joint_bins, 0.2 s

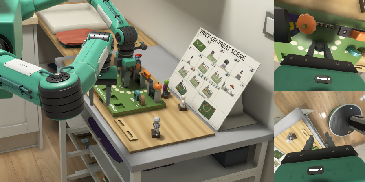R joints 104 59 -96 133 -81 89 -12, 418 -231 981, 1 0 -100, -100 7 -1, 42. L joints 102 37 -116 106 94 -69 81, 561 169 857, 1 1 -100, 26 -96 0, 31. Torso joints 578. Base. Camera 294 -1576 1709, 16 88 -45, 99 -16 5

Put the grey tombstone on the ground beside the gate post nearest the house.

128 128 128 128 128 128 128 98 128 128 128 128 128 128 127 0 128 128 128 128
